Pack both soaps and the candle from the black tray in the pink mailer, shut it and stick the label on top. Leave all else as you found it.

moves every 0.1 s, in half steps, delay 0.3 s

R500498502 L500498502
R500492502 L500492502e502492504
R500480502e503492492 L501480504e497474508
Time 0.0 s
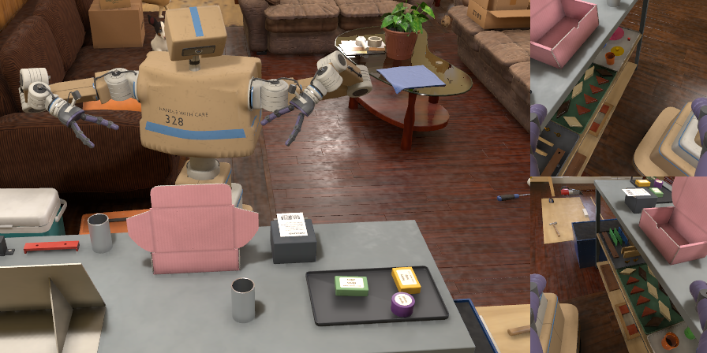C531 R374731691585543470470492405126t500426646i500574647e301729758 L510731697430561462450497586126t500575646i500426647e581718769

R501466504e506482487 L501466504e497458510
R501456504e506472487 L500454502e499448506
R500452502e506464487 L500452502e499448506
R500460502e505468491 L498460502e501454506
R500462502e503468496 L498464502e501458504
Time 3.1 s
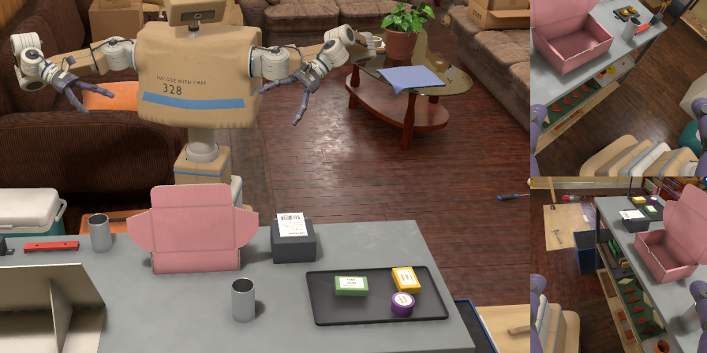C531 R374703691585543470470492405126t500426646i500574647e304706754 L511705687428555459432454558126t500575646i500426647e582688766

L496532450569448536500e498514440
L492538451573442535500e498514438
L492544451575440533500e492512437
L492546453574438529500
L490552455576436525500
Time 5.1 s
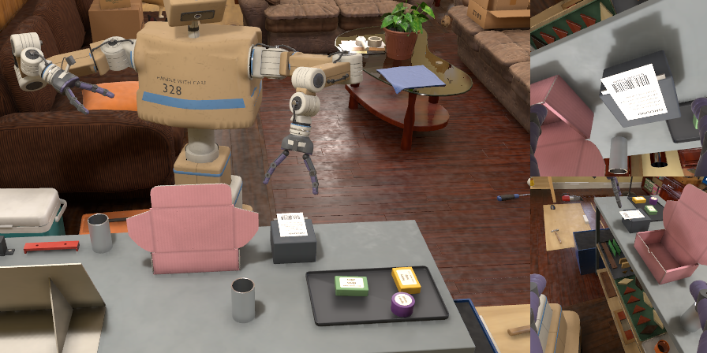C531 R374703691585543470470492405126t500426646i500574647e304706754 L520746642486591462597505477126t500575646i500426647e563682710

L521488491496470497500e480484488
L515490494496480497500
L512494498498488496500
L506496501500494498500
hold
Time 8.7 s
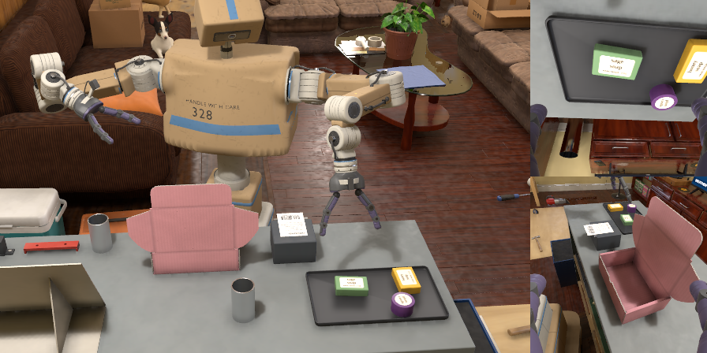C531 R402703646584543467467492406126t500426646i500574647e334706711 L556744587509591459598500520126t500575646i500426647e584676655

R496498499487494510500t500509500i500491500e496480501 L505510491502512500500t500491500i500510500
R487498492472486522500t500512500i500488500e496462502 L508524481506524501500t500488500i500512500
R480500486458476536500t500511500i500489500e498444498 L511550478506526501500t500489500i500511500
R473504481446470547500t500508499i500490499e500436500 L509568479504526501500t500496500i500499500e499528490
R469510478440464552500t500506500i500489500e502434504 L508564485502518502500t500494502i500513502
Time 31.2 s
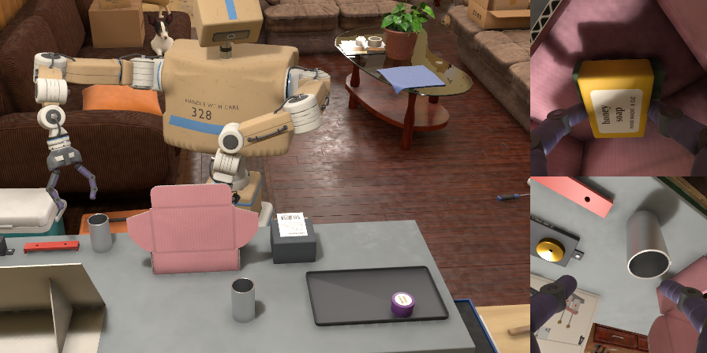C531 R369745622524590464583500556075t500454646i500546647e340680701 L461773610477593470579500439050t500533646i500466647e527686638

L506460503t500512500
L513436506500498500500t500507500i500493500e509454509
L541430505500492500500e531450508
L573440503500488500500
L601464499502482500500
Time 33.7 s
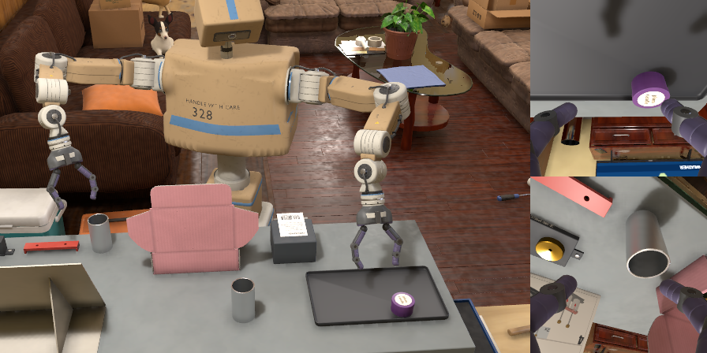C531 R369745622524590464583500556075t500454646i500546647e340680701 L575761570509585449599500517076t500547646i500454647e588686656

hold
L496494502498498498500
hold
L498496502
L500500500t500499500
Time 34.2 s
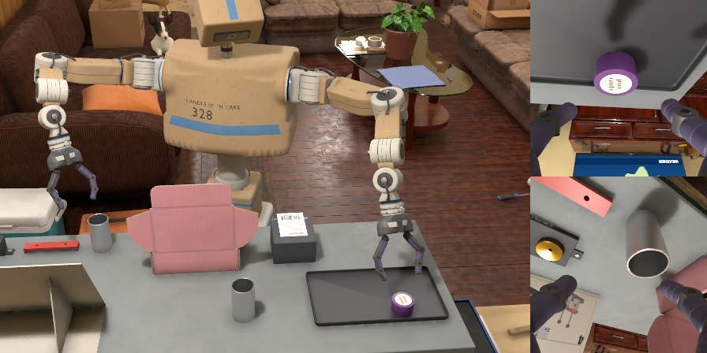C531 R369745622524590464583500556075t500454646i500546647e340680701 L586761564513583446597500525076t500547646i500454647e587689654

L501518492t500491500i500513499
L502536484t500497500i500503500
L501542478t500487499i500519498
L503542479t500502500i500497500
L504536483i500495500
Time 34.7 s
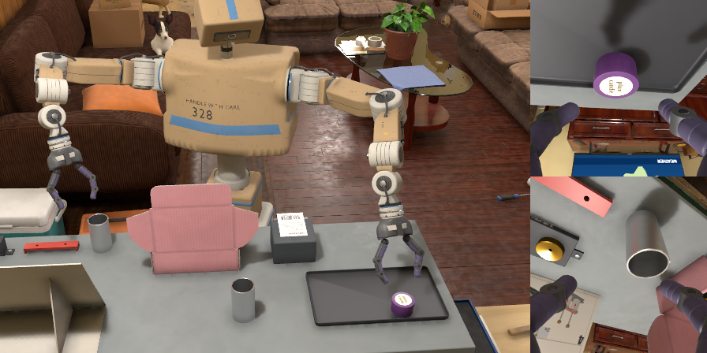C531 R369745622524590464583500556075t500454646i500546647e341680701 L586764562514583446597500525066t500542646i500460647e586690653

L504530485
L502526488
L501520492
L499508496
hold
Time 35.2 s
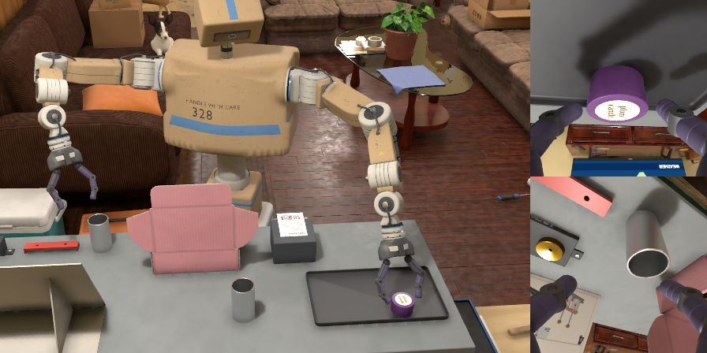C531 R369745622524590464583500556075t500454646i500546647e340680701 L588776556514583446597500525068t500543646i500459647e578697647

hold
hold
hold
L499496504
L497496506
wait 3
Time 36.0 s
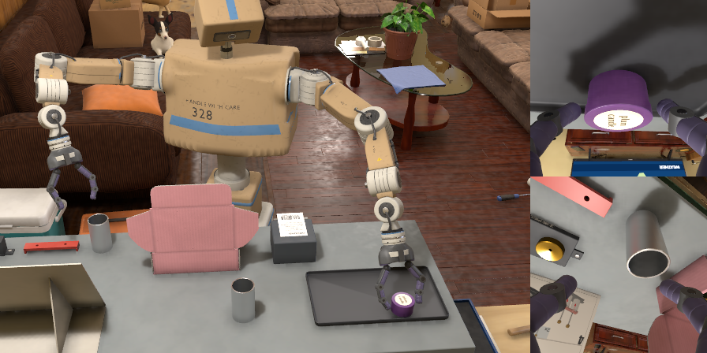C531 R369745622524590464583500556075t500454646i500546647e340680701 L588778555514583446597500525069t500543646i500458646e576700645

Lt500489500i500510500
Lt500491499i500512499
Lt500497500i500504500
Lt500498500i500503500
Lt500484497i500521495
Lt500472492i500539486
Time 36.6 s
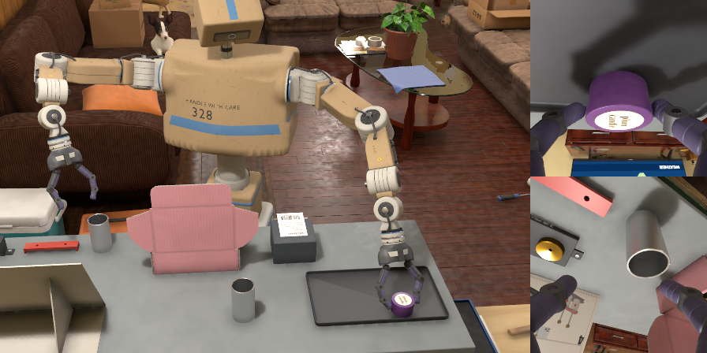C531 R369745622524590464583500556075t500454646i500546647e340680701 L588778555514583446597500525055t500536646i500464646e576700646

Lt500467488i500546480
Lt500470490i500543483
L499478506t500471491i500541485
L497448510t500474492i500538486
L496424517t500475493i500536488
L495408521t500477494i500534489e516442516
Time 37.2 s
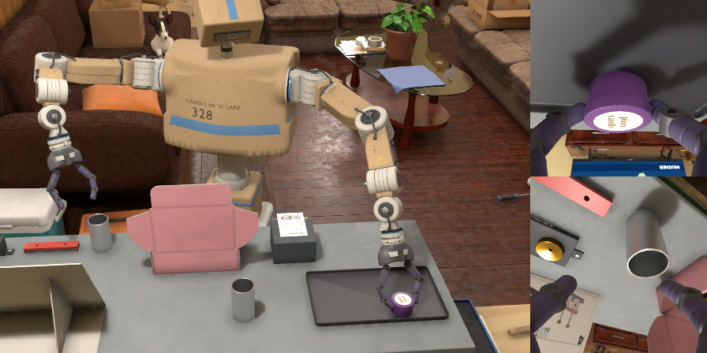C531 R369745622524590464583500556075t500454646i500546647e340680701 L588778555514583446597500525050t500533645i500466646e576700646

L487406526502504500500
L474408534502506500500t500478494i500533490
L449430547504514501500i500532490
L423458558508522501500
L406482566510528499500
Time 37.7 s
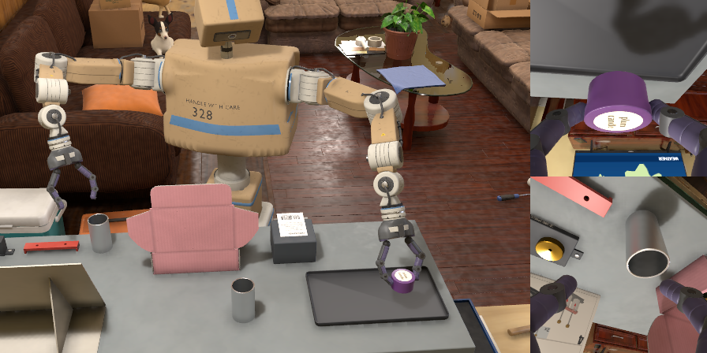C531 R369745622524590464583500556075t500454646i500546647e340680701 L586759559514583446597500524051t500534645i500466646e582687651

L398494569510530499500
L396500570510532499500e498488502
L396502570510532499500e489484495
L396500570510532501500e482488488
L394500572512532500500e478486485
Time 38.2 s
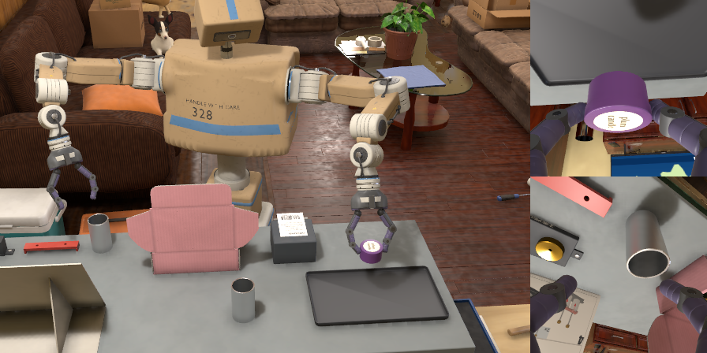C531 R369745622524590464583500556075t500454646i500546647e341680701 L565749574503586448600498504051t500534645i500466646e588681657

L398502569512532500500e469484480
L394502568510532501500
L392502568510532501500
L393500564508532501500
L391500560504532501500
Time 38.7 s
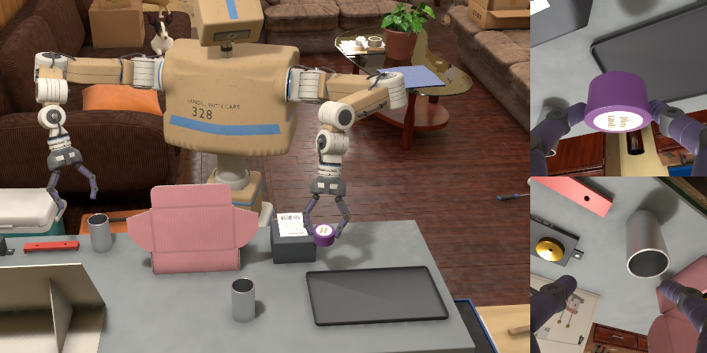C531 R369745622524590464583500556075t500454646i500546647e341680700 L537750592491590457597498474051t500534645i500466646e585677655

L388500556502532502500e433486468
L385498551502532504500e428484471
L387496545501530506500e428492473
L386498543497530506500e424498475
L386498541495532507500e419502478
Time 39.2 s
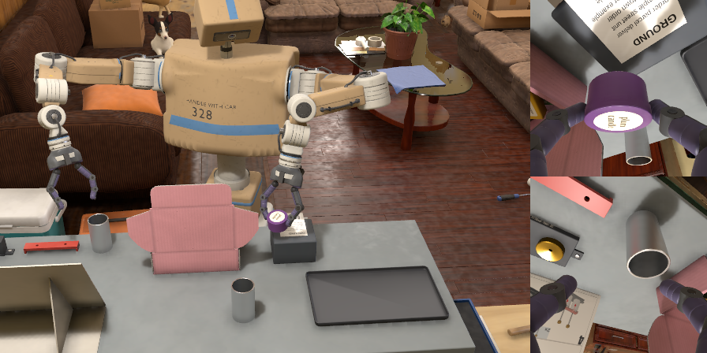C531 R369745622524590464583500556075t500454646i500546647e341680700 L506751609479592466585499447051t500534645i500466646e570673647

L386496541495532507500e419504482
L388494538497530506500e420502488
L390496536497530506500
L390496536495530507500
L402496535495528507500
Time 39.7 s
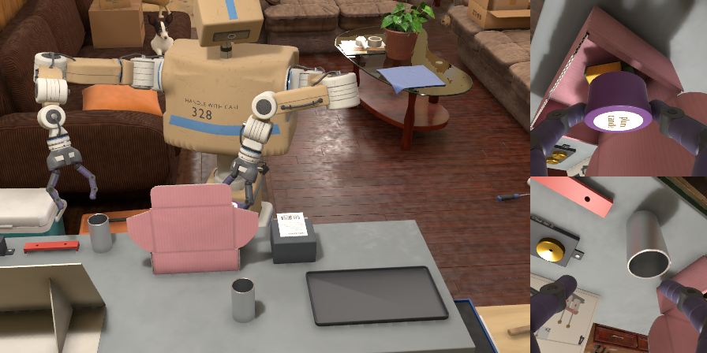C531 R369745622524590464583500556075t500454646i500546647e341680701 L474751620466590471566501425051t500534645i500466646e549671641

L421496528497522504500
L452496518497514504500
L483496508
hold
hold
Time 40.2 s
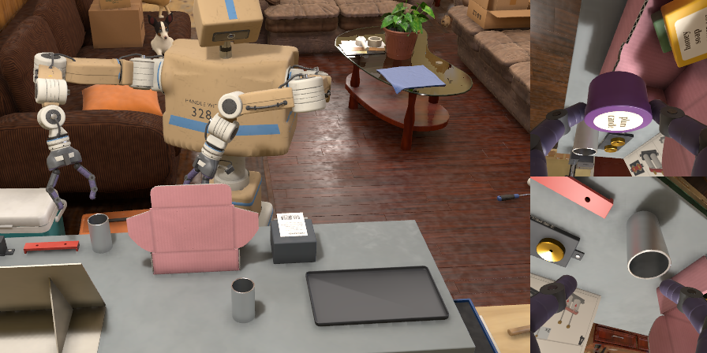C531 R369745622524590464583500556075t500454646i500546647e341680701 L445750629456587479544500410051t500534645i500466646e528673641

hold
hold
hold
L506498499
hold
hold
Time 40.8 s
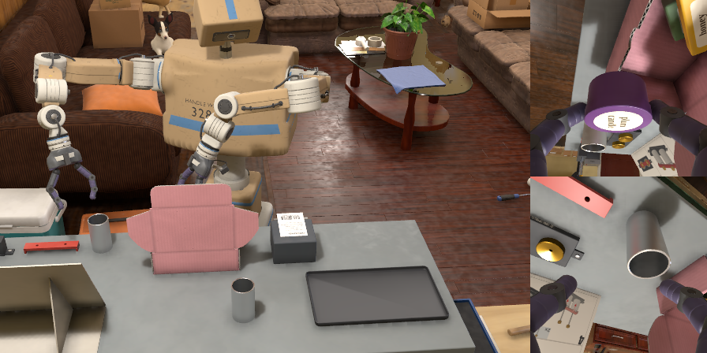C531 R369745622524590464583500556075t500454646i500546647e341680701 L442750630454587479542500409051t500534645i500466646e526674641

hold
B501497504
B504487517
B509474533
B513463548
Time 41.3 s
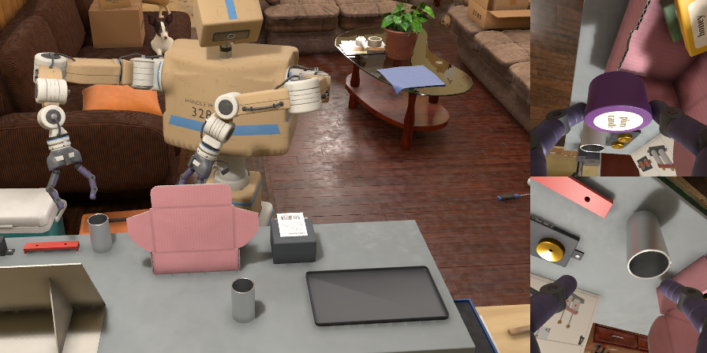C531 R369745622524590464583500556075t500454646i500546647e341680701 L443750630454586479542500409051t500534645i500466646e527674641

B517454559
B519449565
B519450565
B516455558
B513464546
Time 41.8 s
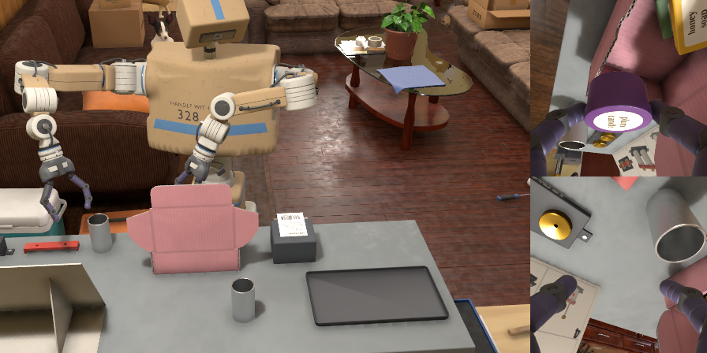C531 R369745606529590467574500567075t500454646i500546647e330680679 L441750624458586473554500416051t500534645i500466646e522674646

B509475532
B504489514
hold
hold
hold
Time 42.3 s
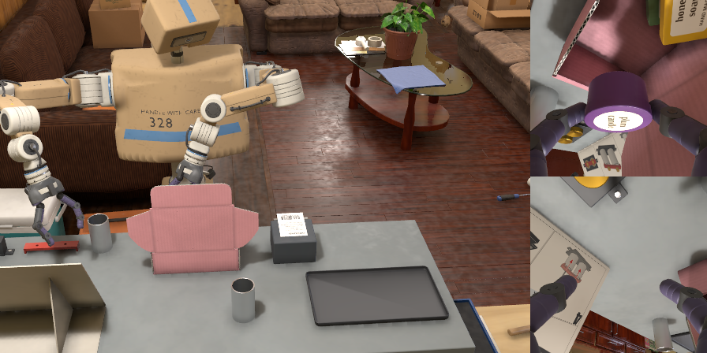C531 R372745583535590474560500580075t500454646i500546647e319680648 L439751615464587465569500428051t500534645i500466646e515674653

hold
hold
hold
hold
L506524485
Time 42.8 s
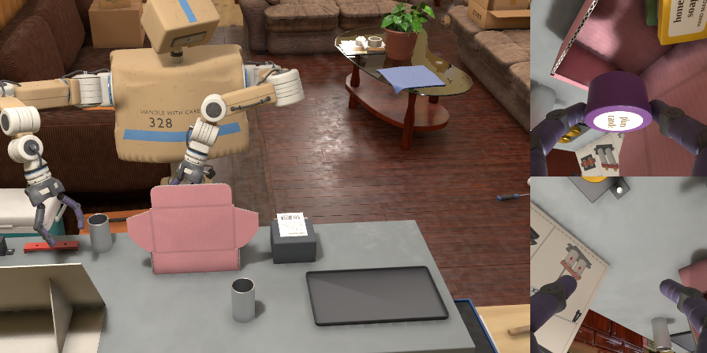C531 R372745583535590474560500580075t500454646i500546647e319680647 L439750615464586465570500428051t500534645i500466646e514674653

L508554469500498500500
L505576473
L500584488
L499578496
L500560500
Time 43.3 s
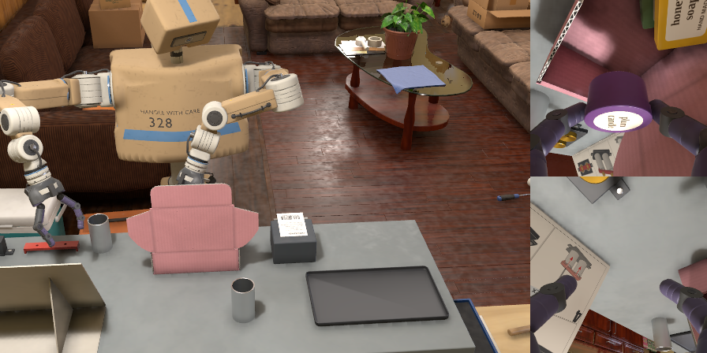C531 R372745583535590474560500580075t500454646i500546647e319680647 L440757611464587465570500429051t500534645i500466646e514679652

L500544502
L501526504e494518497
L502512504e496506501
hold
hold
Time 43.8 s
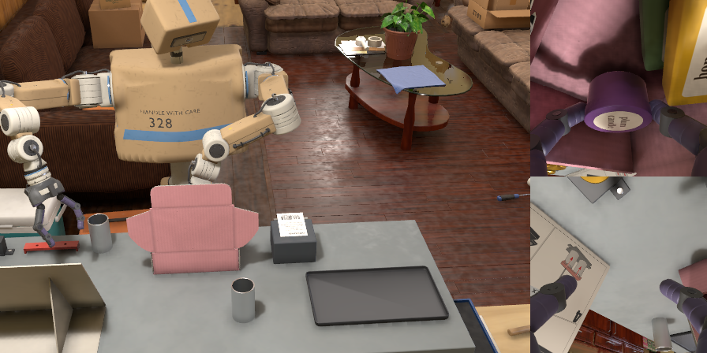C531 R372745583535590474560500580075t500454646i500546647e319680648 L439776609464587465570500429051t500534645i500466646e512692649

hold
R515490508502506498500t500496500i500504500 L502500502t500483496i500525494
R528480517505514493500 Lt500494499i500509499
R541472523509520491500 Lt500501500i500499500
R552468526511524489500 L502496504t500503500i500497500
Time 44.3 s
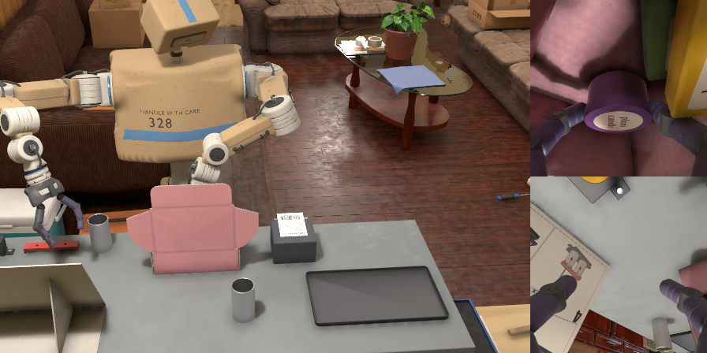C531 R372745583535590474560500580075t500454646i500546647e319680648 L439777609464587465570500429051t500534645i500466646e511693649

R558464527513528488500 L502492504t500505500i500496500
R560462529515530488500 L502484504t500516500i500485500
R560462531514532486500 L502460504i500487500
R560462531514532486500 L505434505t500509500i500491500
R560462531514530486500 L511412507502496502500
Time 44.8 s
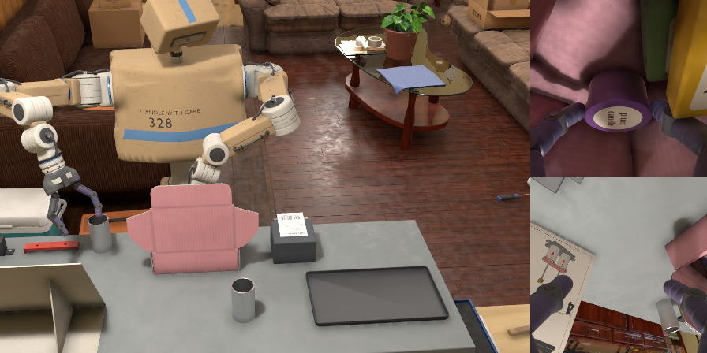C531 R383738588537589474574488566082t500450646i500549647e321678646 L439777609465587465570500429058t500537646i500463646e511693649

R563462532514530484500 L519398508505490505500
R563462532514532484500e527480491 L537398509512474513500e543442523
R560462531514532486500 L558404509519460520500e562452528
R562462530512532486500 L567410508521454524500e569464532
R562462530512532486500e536470495 L569414507521450526500
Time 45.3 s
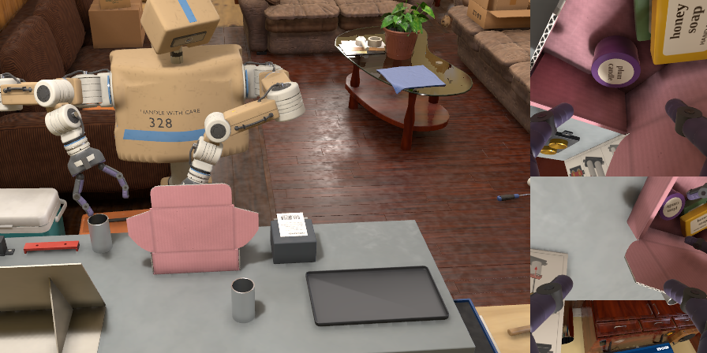C531 R400728596541587474587470539082t500450646i500549647e327674644 L441759610464586464573502432083t500550646i500451647e516681651

R560462529514530486500e536468497 L567416508521450526500
R558464525514530484500e540476495 L566416508523450523500
R558468515514532484500 L565418506523450523500
R553474501514532486500 L563420502523448525500
R546482482514532486500 L558426493523448525500
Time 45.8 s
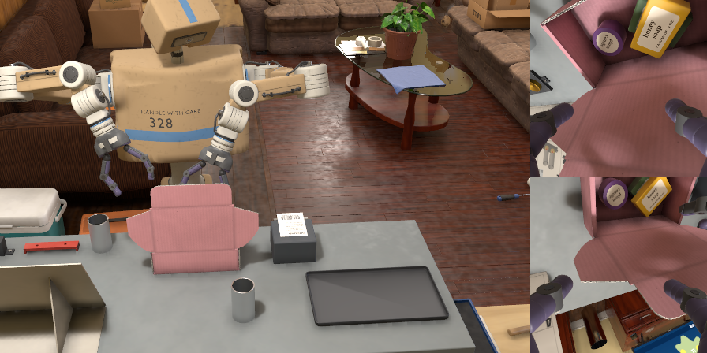C531 R417719603544585472590456507082t500450646i500549647e336666642 L458735611461584464591530470083t500550646i500451647e534671661

R538490465512532484500 L545440476521450526500
R528498454510530487500 L522462451521450526500
R520502449511526489500 L503482431521450524500
R513504458507520491500 L491496431516460518500
R509500473503514494500 L489502447510472513500
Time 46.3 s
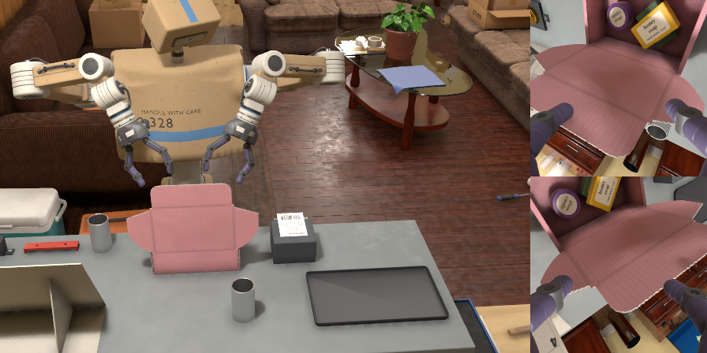C531 R431713601547583469580446474082t500450646i500549647e348663639 L474715609459583462583552522083t500550646i500451647e544666670

R504498487 L493502475505484507500
R500498500500502498500
L500498502
hold
hold
